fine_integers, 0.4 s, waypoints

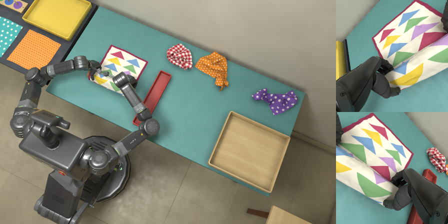R 534 -96 34, -32 0 -95, 95 2 -32, 49, tips 15 9 124, 20 73 126, 4 74 125, -12 73 122, -28 69 109. L 529 119 35, -32 0 -95, -95 -2 32, 48, tips 15 -11 124, 21 -73 125, 4 -74 126, -13 -73 122, -27 -69 109. Base. Camera 75 -577 1626, 26 11 -96, 42 -91 1
53379,-9639,3448,-20214,-20637,3382,4892,1522,908,12450,2047,7250,12556,417,7351,12544,-1231,7250,12242,-2808,6916,10911,52950,11882,3492,20645,-20226,-3394,4775,1509,-1068,12446,2122,-7305,12549,428,-7379,12563,-1255,-7284,12233,-2744,-6940,10903,0,0,0

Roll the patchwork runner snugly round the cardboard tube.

53134,-9666,3843,-20166,-20504,3549,3444,1591,2601,12323,2027,6484,12430,427,6870,12431,-1198,6846,12156,-2798,6900,10910,52867,11886,3881,20530,-20118,-3583,3270,1607,-2679,12245,2098,-6523,12427,434,-6899,12453,-1217,-6918,12200,-2735,-6924,10902,1,0,0
